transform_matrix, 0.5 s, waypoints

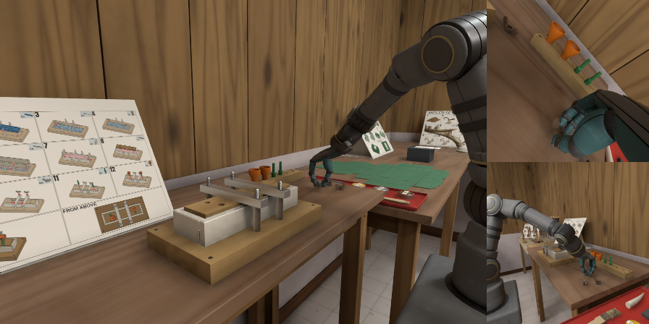R 470 -153 23, 0 0 -100, 100 0 0, 9, tips 13 27 104, 20 50 105, 6 48 105. Base. Camera 90 598 238, 66 -72 -18, -74 -67 -1
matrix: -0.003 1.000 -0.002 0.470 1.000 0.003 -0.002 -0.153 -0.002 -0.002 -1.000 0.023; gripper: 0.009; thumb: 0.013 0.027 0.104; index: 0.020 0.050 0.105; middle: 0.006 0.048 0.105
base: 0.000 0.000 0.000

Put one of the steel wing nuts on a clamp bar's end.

matrix: -0.027 1.000 -0.002 0.486 1.000 0.027 -0.003 -0.112 -0.003 -0.002 -1.000 0.085; gripper: 0.000; thumb: 0.014 0.035 0.102; index: 0.019 0.046 0.103; middle: 0.005 0.044 0.104
